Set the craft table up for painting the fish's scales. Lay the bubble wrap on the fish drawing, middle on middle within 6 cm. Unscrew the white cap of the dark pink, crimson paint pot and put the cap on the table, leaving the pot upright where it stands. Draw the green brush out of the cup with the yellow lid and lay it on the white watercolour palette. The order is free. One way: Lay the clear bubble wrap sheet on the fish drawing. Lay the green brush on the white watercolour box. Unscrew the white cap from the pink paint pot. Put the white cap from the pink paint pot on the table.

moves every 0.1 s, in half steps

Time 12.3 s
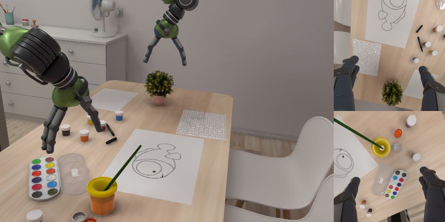C523 R448593421503600500433502426126t500425646i512574647m488574647e365521458 L504568537502600498400502509126t500575645i512426647m488426647e441484561

R499498502t500501500i500499500m500499500 L495496503t500499500i500501500m500501500
R499492502500500498500t500509500i500491500m500491500 L499498504498496499500t500491500i500509500m500509500
R499484502497498495500t500512500i500488500m500488500 L501498506495488495500t500488500i500512500m500512500
R497474505494496491500t500511500i500489500m500489500 L509500510492478492500t500489500i500511500m500511500
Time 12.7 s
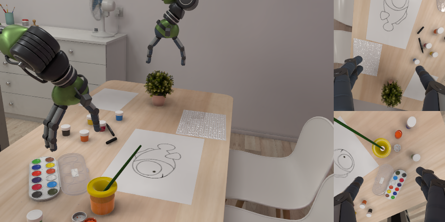C523 R448591421504600499433502426112t500434646i512564647m488564647e364521458 L505568537504600496400504505113t500566646i512436647m488436647e441485561

R496466507493494487500t500510499i500490499m500490499 L514500515489470488500t500489500i500511500m500511500
R496456509490492484500t500511500i500489500m500489500 L519500518486464487500t500489500i500511500m500511500
R499446511487490481500t500511500i500489500m500489500 L521500518486460485500t500489500i500511500m500511500
R499442511486488479500t500512500i500488500m500488500 L523500519486460483500t500489500i500511500m500511500
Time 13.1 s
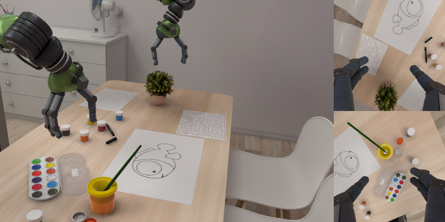C523 R448583422515599493437504422088t500447646i512552647m488552647e359523462 L509568540513599490402511482088t500553646i512448647m488448647e436493567

R499442511486488479500t500511500i500489500m500489500 L523500517486460483500t500489500i500511500m500511500
R498442509486488479500t500511500i500489500m500489500 L523502517484460483500t500500499i500501500m500501500
R498440509486490479500t500511500i500488500m500488500 L524502515484458485500t500490500i500507500m500507500
R498440509486490479500t500512500i500488500m500488500 L524502515484458485500t500497500i500504500m500504500
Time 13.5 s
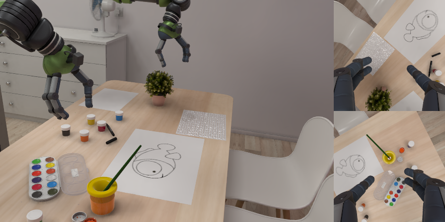C523 R448573423529595486444505418062t500460646i512539647m488539647e353525467 L514568543526596486412517457073t500546646i512455647m488455647e431499572

R498442509488490476500t500512500i500488500m500488500 L525502517486460483500t500495500
R498442509486488477500t500512500i500488500m500488500 L523502517486460483500t500494499i500505499m500505499
R498442509486488479500t500504499i500496499m500496499 L525502517486460483500t500481497i500514498m500514498
R500440508486488479500t500515496i500488497m500488497 L524500515486460483500t500493499i500506499m500506499
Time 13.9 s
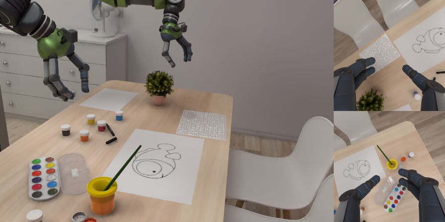C523 R449562425543588481450505413039t500471645i512528646m488528646e347526471 L519569545538591486427521434052t500533644i512464646m488464646e425505575

R498442509486490479500t500503499i500498499m500498499 L524502513486460485500t500504500i500498500m500498500
R498442507486490477500t500514496i500489498m500489498 L524502515486460483500i500493501m500493501
R498442509486490477500t500497502i500501502m500501502 L524502515484458483500t500508501
R498442509486488479500t500507498i500495499m500495499 L522502515484458483500
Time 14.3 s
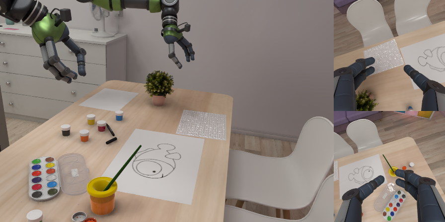C523 R449552426556580477457504410024t500480644i512521646m488521646e343526474 L524570548550586489449520416064t500541645i512460646m488460646e420509577

R498442509486488479500t500494502i500503501m500503501 L524502515486460483500
R498444509486488479500 L524502513486460485500
R499444506488490478500t500494502 L524502513486460483500
R499448506489490480500i500502501m500502501 L524502513486460483500
